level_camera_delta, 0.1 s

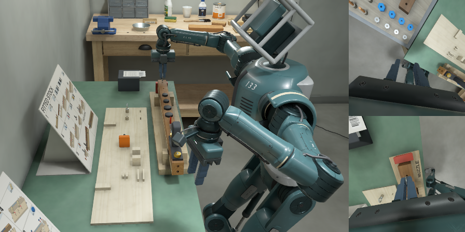R -34 731 1811, 0 100 0, 99 0 10, 5. L 75 620 855, -14 99 5, -38 -10 92, 36. Base. Camera 1733, 1 47 88, 100 -3 0

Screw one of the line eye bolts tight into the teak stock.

R500505500500500500495 L500500500 B500500500
